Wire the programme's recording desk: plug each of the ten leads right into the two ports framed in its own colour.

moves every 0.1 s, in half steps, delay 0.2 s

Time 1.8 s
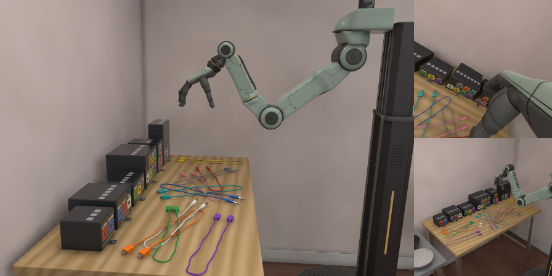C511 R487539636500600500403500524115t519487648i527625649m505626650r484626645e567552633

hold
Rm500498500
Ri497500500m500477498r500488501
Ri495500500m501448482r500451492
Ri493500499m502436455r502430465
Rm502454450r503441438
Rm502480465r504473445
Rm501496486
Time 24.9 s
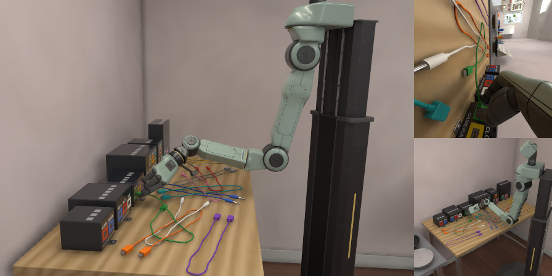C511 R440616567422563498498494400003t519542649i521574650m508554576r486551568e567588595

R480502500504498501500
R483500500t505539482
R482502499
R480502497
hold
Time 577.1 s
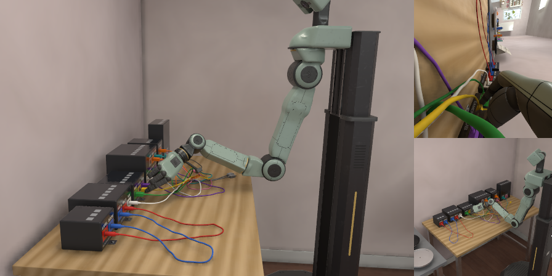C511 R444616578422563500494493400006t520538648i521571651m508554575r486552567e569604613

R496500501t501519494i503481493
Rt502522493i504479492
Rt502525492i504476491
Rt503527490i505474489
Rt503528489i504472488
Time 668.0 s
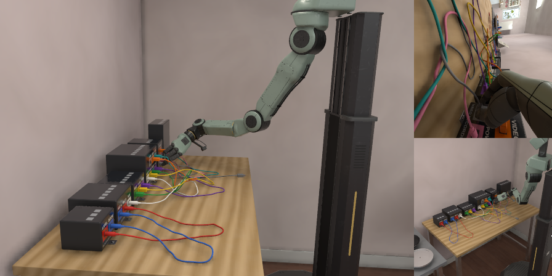C511 R448616671425566500494492401004t520540648i522572650m508555576r487551567e555559649

Rt506549474i510449470
Rt506548475i510450471
R479500499500502500500
R484500499t506546476i510451472
R489500497
R494500497
R499500499t506546477i510452473
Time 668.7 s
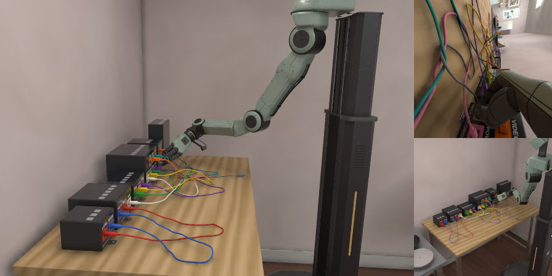C511 R449616671425566500493492401004t520540648i522571651m508555576r487551567e555559649

R501500499
R501500499
hold
R501498499
hold
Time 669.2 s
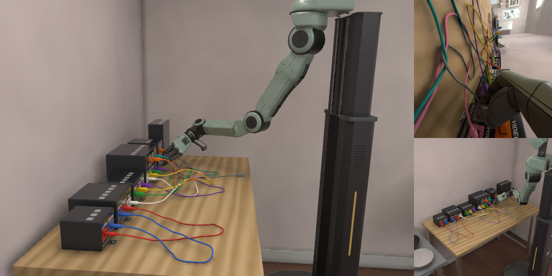C511 R449616671424565500493492401004t519540648i521572651m508554576r487551567e556560648

hold
Rt507544478i510453473
Rt505533486i507464483m500500502r500499503
Rt502510496i502488495m500497506r500497507
R501500499t501494500i499507499m500499508r500498508
Rt501491500i499509499m499499512r500499507
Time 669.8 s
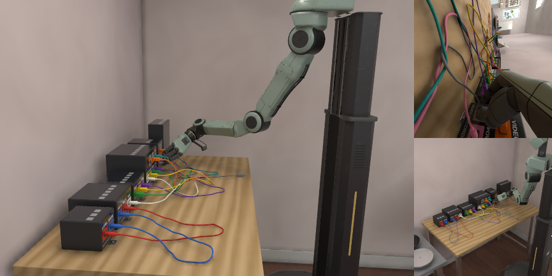C511 R449616671424566500493492401004t518540648i521572651m508554577r487551569e556560648

Rt502491501i499510500m499501510r500500506
Rt501495501i499508500m499501509
R497502497t500499500i499506500m500501506
R497502497
R501502496
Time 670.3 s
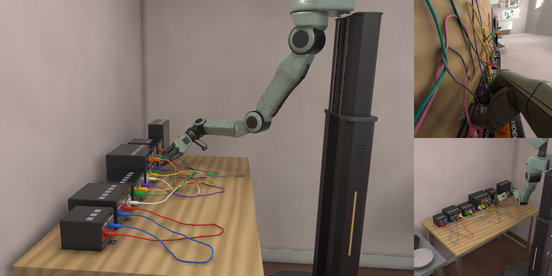C511 R449615671424565500493492401018t520530649i520582649m508552590r487549580e556560648

R508502497t500501500
R524500496i500500501m499501502
R541496496m499501501
R559486500i500498500
R574474508
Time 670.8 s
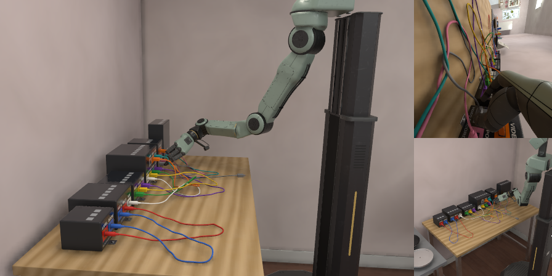C511 R453615670424565500493492401018t520532648i520584650m508553592r487549580e559562647

R578458513i500498500m500500499
R571450514m500499498
R541468510
R513490504i500499500
Rm500500499
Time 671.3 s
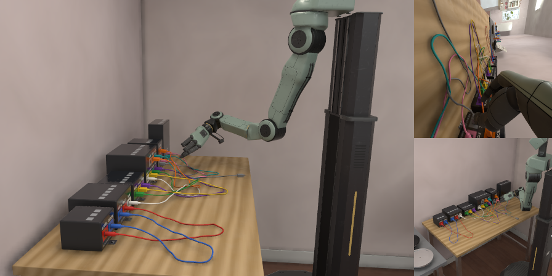C511 R472605673424565501492493401017t520532648i520582650m507552591r487549580e572568641

hold
hold
R500492500
R500478500e500486500
R500464500e500468500
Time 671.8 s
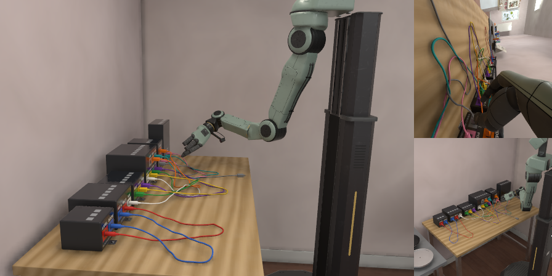C511 R473604673425566500493492401016t520532648i521581650m508552590r487549580e573568641

R500454500e500458500
R500450500e500458500
R500456500e500460500
R499462499e500462500
R499462499e501462499
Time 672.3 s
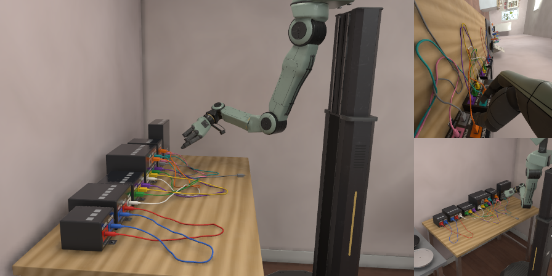C511 R472592673425566501493492401016t520532648i521581650m508552590r487549580e573558641

R500462500e501460499
R500462500e501460499
R500462500e500460500
R500460500e500460500
R500460500e501460499
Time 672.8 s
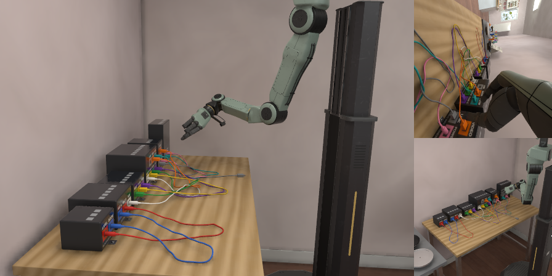C511 R472583673425566501493492401016t520532648i521581650m508552590r487549580e573549641

R500468500e501460499
R501484501e501470499
hold
hold
hold
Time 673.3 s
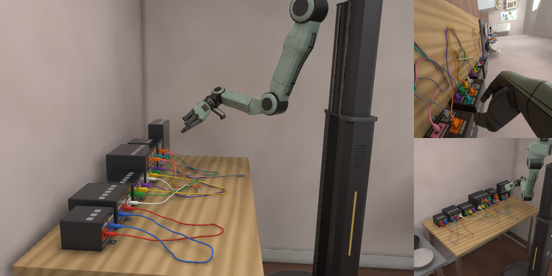C511 R473575673425566500493492401016t520532648i521581650m508552590r487549580e573539641

hold
hold
R521494496501506499500i500499500
R541492493501512499500
R545496489503528497500
R538498487506544494500
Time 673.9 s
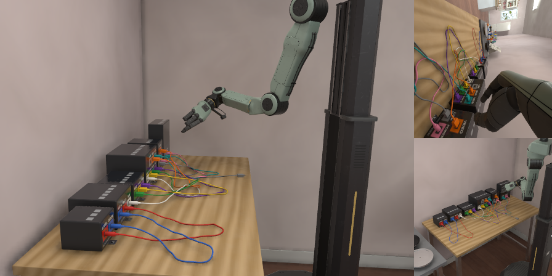C511 R474575673425566502491493401016t520532648i521581650m508552590r487549580e574539639

R532500484506554492500
R530500484503562492500
R528500489503562492500
R524498490503560492500
R520500491503554492500
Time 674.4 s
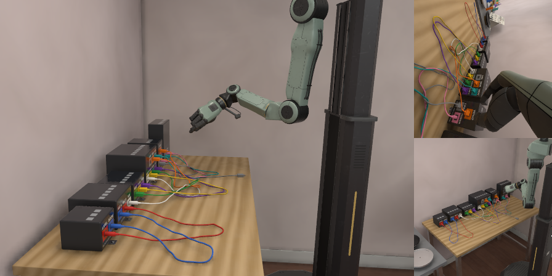C511 R486574671441571538445499417016t520532648i521580650m508552590r487549580e596545616

R518500493501548493500
R516500493500544494500
R514502494500544494500
R514502494500544494500
R514502494499544493500
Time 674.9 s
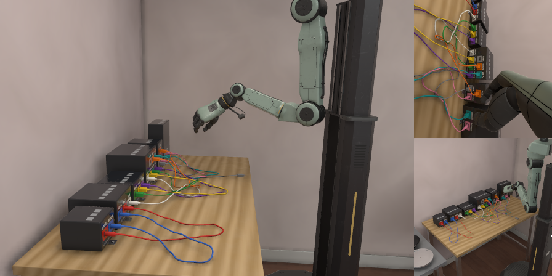C511 R492574670468573560414505449016t520532648i521580650m508552590r487549580e605545609

R517504494499544493500
R520506494499546493500
R525508494497550494500
R530512493497556494500
R540520491499560493500
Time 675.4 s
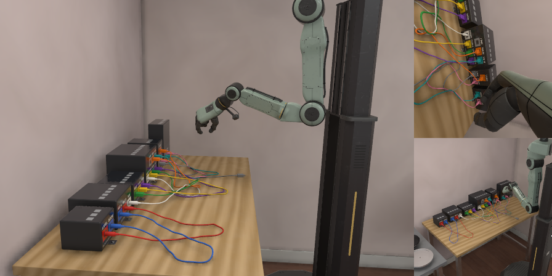C511 R499576669500575566401510489016t520532648i521580650m508552590r487549580e607544611

R554532489500562492500
R571546483503560489500
R583564476508548489500
R589578470514540489500
R585580472517546491500
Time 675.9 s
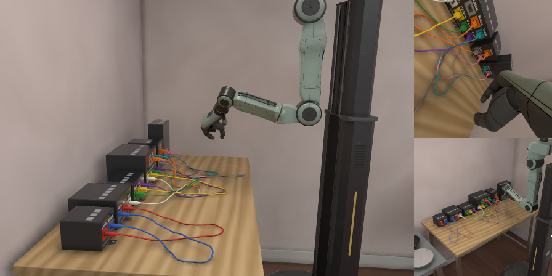C511 R516585665543573553413517547016t520532648i521580650m508552590r487549580e605545614

R566572476518556496500
R537558483518562499500
R514546489517562503500
R504536493517558503500
R503532494516554501500
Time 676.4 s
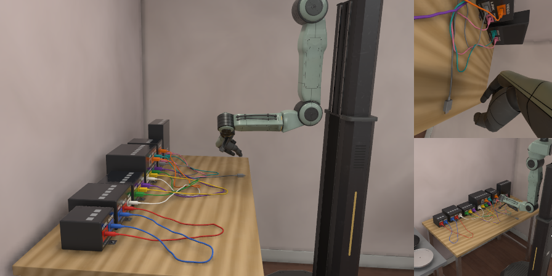C511 R534602658566564539443509581016t520532648i521580650m508552590r487549580e600545615

R501534496513544501500
R500534497507532501500
R500532497503516500500
R499528499500506500500
R500514500
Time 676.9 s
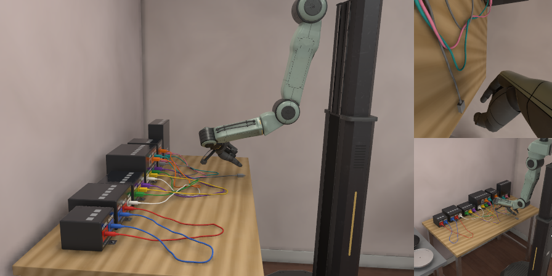C511 R536612656577561515484496599016t520532648i521580650m508552590r487549580e579543615

hold
hold
R501510501500502500500
R501520501500504500500
R499526501500504500500
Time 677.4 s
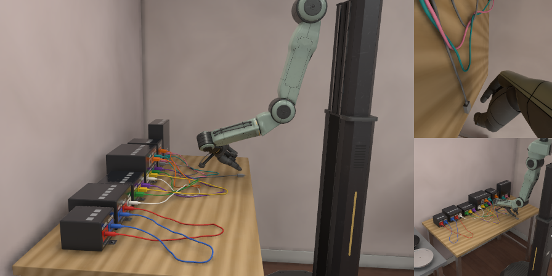C511 R536615656578561513487496599016t520532648i521580650m508552590r487549580e576543615

R499530501500504500500
R500526500500504503500
R501522501
R501516501
R500512500500500500500
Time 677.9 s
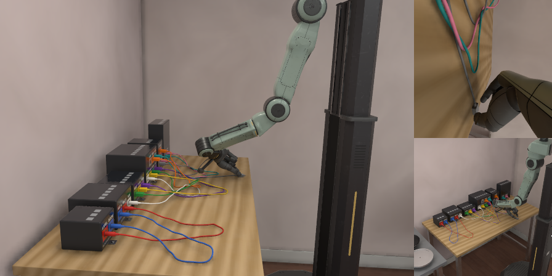C511 R536622656578561510491495599016t520532648i521580650m508552590r487549580e571542616

hold
hold
hold
R500502500
R500504500t503500501
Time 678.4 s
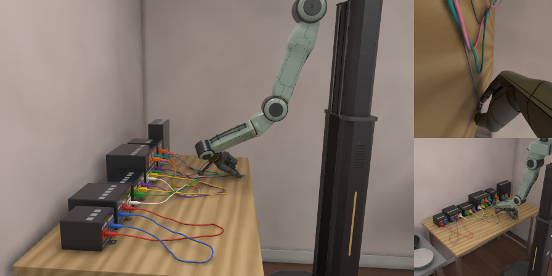C511 R536625656578562510491495600015t518532648i521580650m508552590r487549580e569541616

Ri499500500
Rt504500501
Rt505500500
hold
Rt504503500i500497500
Rt503505500i501494500
Ri501493500
Rt502506500i501492499
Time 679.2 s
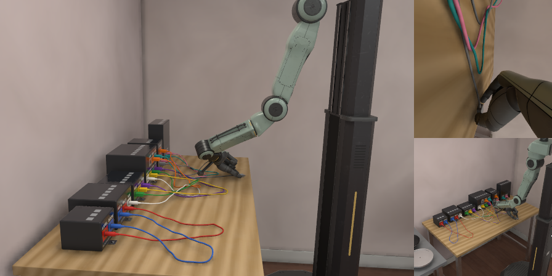C511 R536625656578562510491496600015t517532649i520580651m508552589r487549580e568541616

Rt502505500i501491499
Rt502505500i501491499
Rt502505500i501491499
R503504497t502501500i501494499
Rt502506498i502490497m500500499r500500499
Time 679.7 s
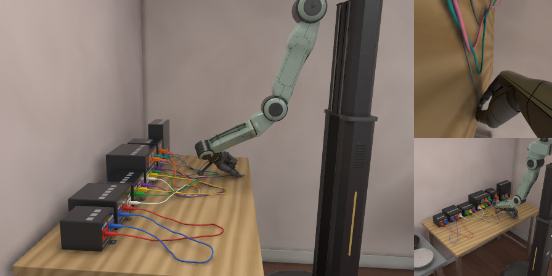C511 R535625656578562510491495599007t518538649i521576651m508552589r487549580e568541616

Rt503511496i503485495m500500496r500500496
Rt503514496i503481494
R501502499m501500496r500500496
R501500499m501500496r500500497
R501496499i503483495m500500496r500500497
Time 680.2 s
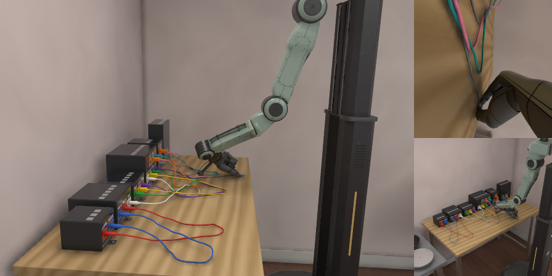C511 R536625656578562510491495599004t518540648i521574651m508552586r487549576e568541616

R500490500t502514496i503484495m500500496r500501497
R499484501t502510497i502489496m500500496r500501497
R499478501t501506499i501493498m500500496r500501497
R500474500t501507498r500501497
R500476500t501508498m500501498r500501498
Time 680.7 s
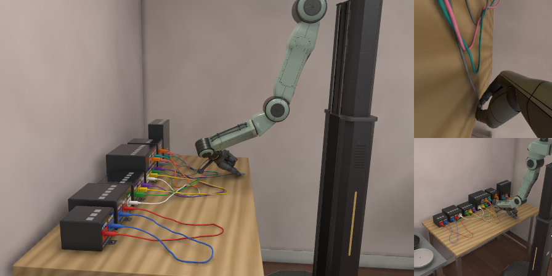C511 R535621656578562510491495599005t518538649i522572651m508553579r487550571e571542616

R500482500
R500486500
R500490500
R500492500
R500494500
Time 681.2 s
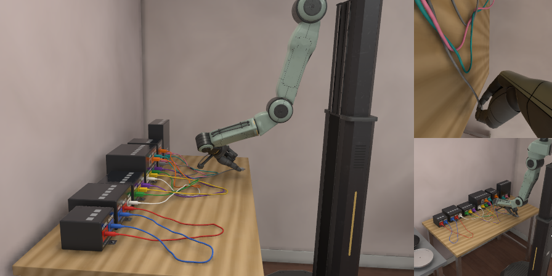C511 R535617656578562510491495599006t518539649i522573651m508554577r487551569e574542616

hold
hold
hold
R499488499500494500500t502510497i501490497
R497474497500486500500m500500499r500501499
R493470496499476501500
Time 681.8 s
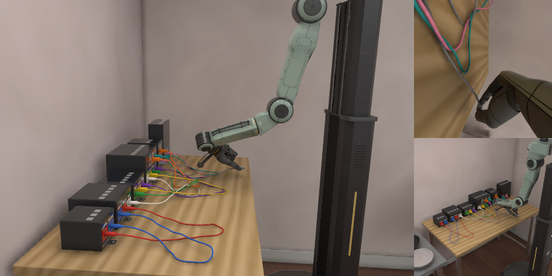C511 R535615656578562510490495599006t518539649i522573651m508554577r487551569e575543616

R489472494499466501500
R484470496497458500500t501511497i501489497
R480470494497452500500t502513497i502487496
R479470493497450500500t502515496i503485495
R475468492497450500500t502516495i503483494
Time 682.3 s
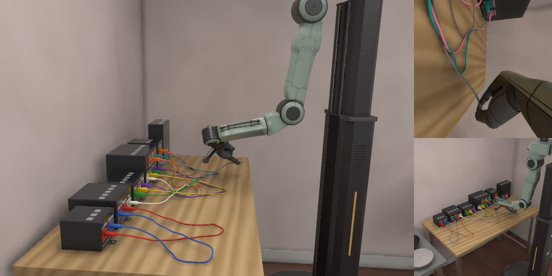C511 R532608656572563529465497594006t519539648i521573651m508554576r487552568e586545614

R467468487496450501500t503518494i503482493
R460468480496450501500t503520493i503480493
R446466469496450499500
R436466462496452499500t503519494
R429470458497456497500
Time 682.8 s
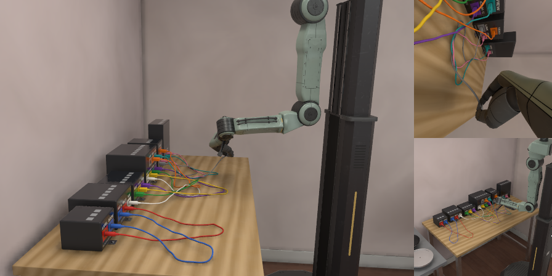C511 R523599653550564557425499566005t519539648i522572650m508554576r487552568e602545615

R425474453497458497500
R426478452496454499500
R433486456496452499500
R442494462496450499500
R449498466497450500500
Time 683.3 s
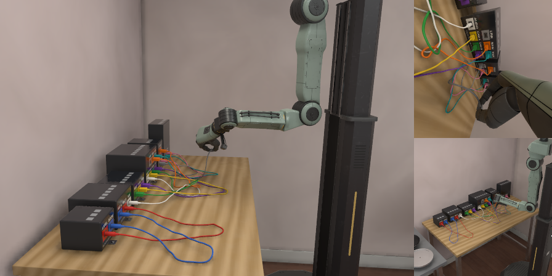C511 R502591642523565572404503528004t519540648i522573651m508554576r487552568e602545616

R455504472497450500500
R460508475497448500500
R463510477497448500500
R467512482497450500500
R473512485496456501500
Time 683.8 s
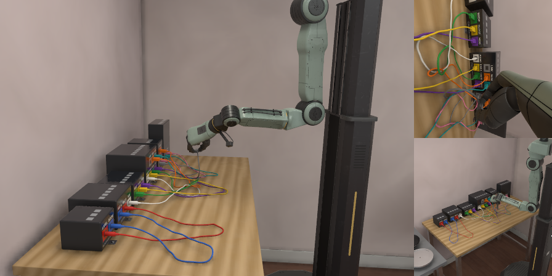C511 R487590632488566574402505480004t519540648i522573651m508554576r487552568e606545617

R476512487497460503500
R477512489499464501500
R477512492497466500500
R479512493497468500500
R480510494499470501500
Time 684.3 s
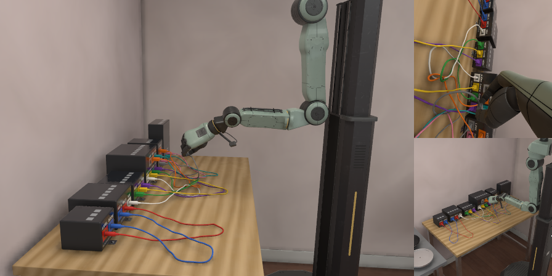C511 R477593627457567561421505439004t519540648i522573651m508554576r487552568e609544615

R480508494499470501500
R479508496499470501500
R477510494499468501500
R475510494497468503500
R472512497496466504500
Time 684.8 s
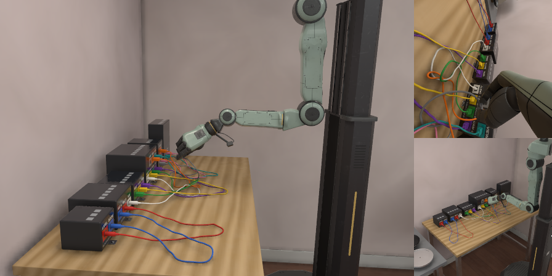C511 R470596624441567545441503419004t519540648i522573651m508554576r487552568e603545614

R469512500497462506500
R465512504496462507500
R460514509493462507500
R458512511493466507500
R455510511493474507500
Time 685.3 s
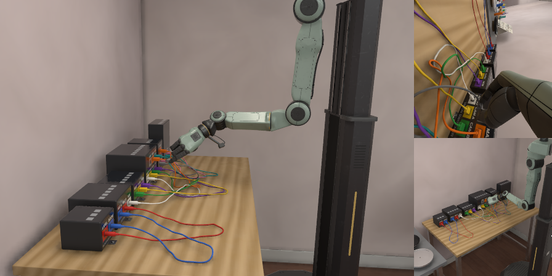C511 R461599623426564520472498404004t518540648i522573651m508554576r487552568e587545618

R462506507496484504500t504518494i502481493r500500499
R470502504t503514496i501485495m500501499
R483500500t503511497i501488496
Rt503509498i502491498
hold
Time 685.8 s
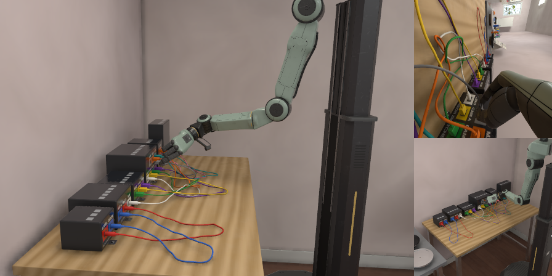C511 R450601625421561504489493401005t519539648i521573651m508554576r487552567e573542624

Ri501490497
hold
R497500500500498500500
R493500499501494501500
R490498499501494501500
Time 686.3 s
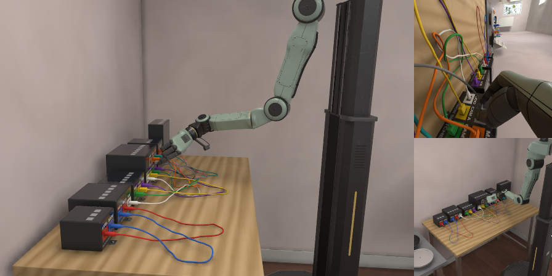C511 R450601625421561504489493401006t520539649i521573651m508555575r487552567e573542624

R489498500501496501500t500510497
hold
R499500499500498500500
hold
hold
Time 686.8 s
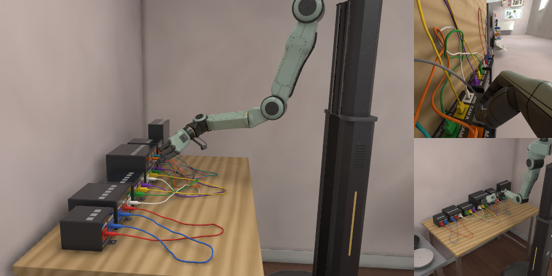C511 R448601624420560502493494400006t519539649i521573651m508555575r487552567e570541625

R500500500504502499500
R499500501508504497500
R499500501507502499500
R497500500
R497500500
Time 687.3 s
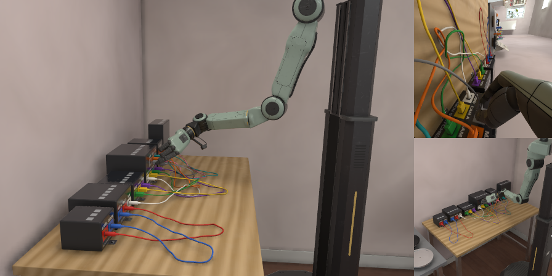C511 R448601625421561505492498400006t519539649i521573651m508555575r487552567e570541624

R494500500
R493500501
R493498501
Rt501513497i502488497
Rt501515496i502486496
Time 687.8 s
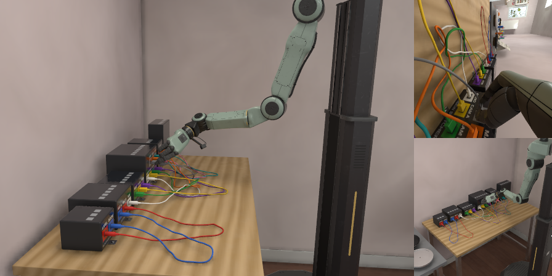C511 R447601625421561505492498400006t519539648i521573651m508555575r487552567e569541625

Rt502517495i503483495
Rt501518494i503481493
Rt502523492i504476491r500500501
Rt503527490i505472489
R496500501500498500500t503528489i505472488
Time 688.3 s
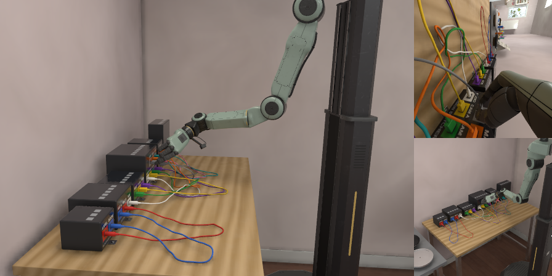C511 R447601625421561505492498400005t519540648i521573651m508555575r487552567e569541625

hold
R496500499500498500500t507523492i495476489r500500499
R496500499t511514496i492483493
R494498500t513515496i493482493
R492498500t513519494i497479492
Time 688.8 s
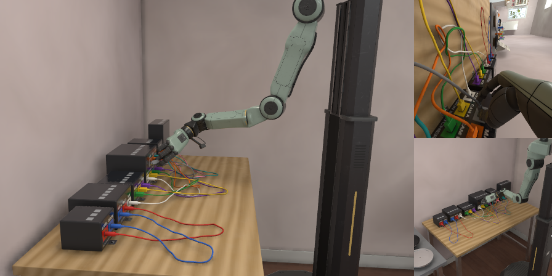C511 R447601625421561504493498400000t513543647i530570650m508555575r487552567e569540625

Rt509525491i501477491
R492500503t506528490i502475490
R492500506t505529489i503474489
hold
hold
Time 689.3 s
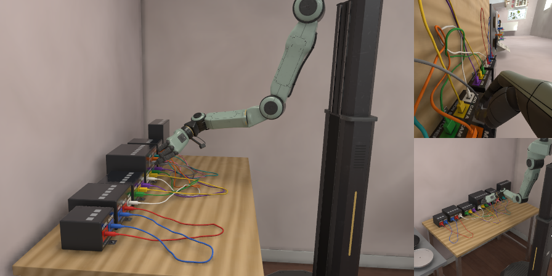C511 R447601624421562504494498400005t521539649i521572650m508555575r487552567e568540625

hold
hold
R493500501503500500500t505541481i508462481m500499501r500500501
R490500501t506547476i509456476
R489500503503498500500t506548475i510455475
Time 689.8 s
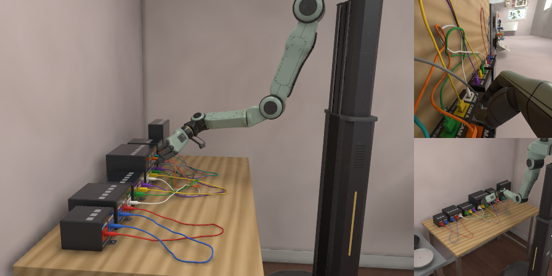C511 R446601625421561504494498400005t521539648i521572650m508555575r487552567e568540625

R487500504503498500500
R486500503i510454474
R483500500501498499500
R480500503
R482500504
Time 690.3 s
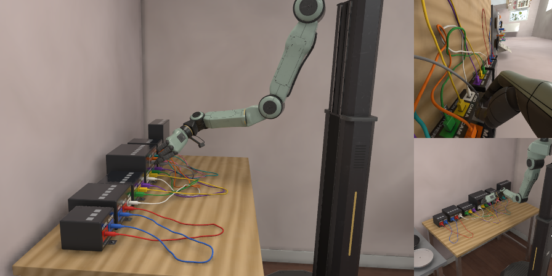C511 R446601625422562504495500400003t522541648i521573650m508554576r487552568e567540625

R480500503t504544477i510452473m500501499
R480500503500502503500
R480500503
R479500504501500501500
hold
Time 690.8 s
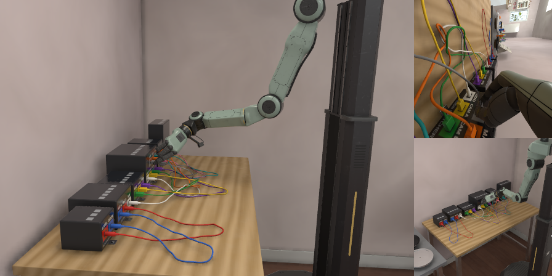C511 R445601625422562503496500400002t523543647i521575651m508555575r487552568e566540626

hold
hold
R482502504501498501500t503544476i510448470
R484502507501496501500i511448470
R486500509500496500500
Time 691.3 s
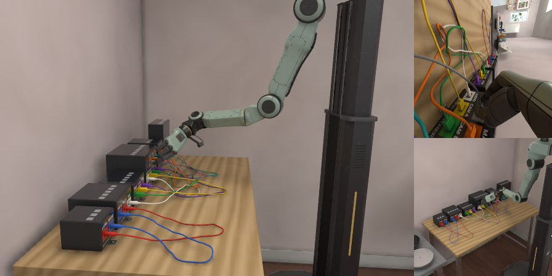C511 R445601625422562503497501400002t523544647i521575651m508555575r487552568e565539626

R484500507500496500500
R483502506t503541477i511446469
R482502504
R480500506
R479500504
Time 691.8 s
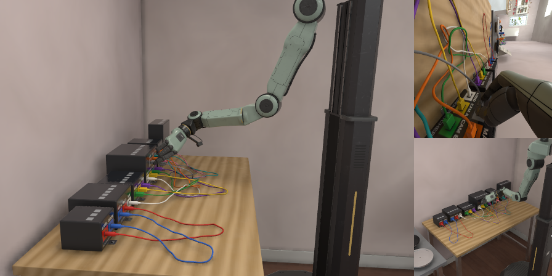C511 R445601625422563500500501400000t524547646i521578651m508555575r487552568e563539627

hold
hold
R483502503501500501500t502537480i510446472r500500499
R487502501t501533483i509450475
R490502501t501531485i509452478
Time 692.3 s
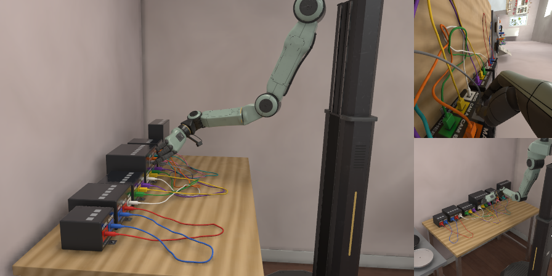C511 R445601625422563500501501400000t524548646i521579651m508555575r487552568e563539627

R493502501499504501500t500529487i508454480
R496502501t501528487i508456481
R496502501500504503500t501528487i508458482
Rt501528487i507460483
R494500503t501528488i507461484
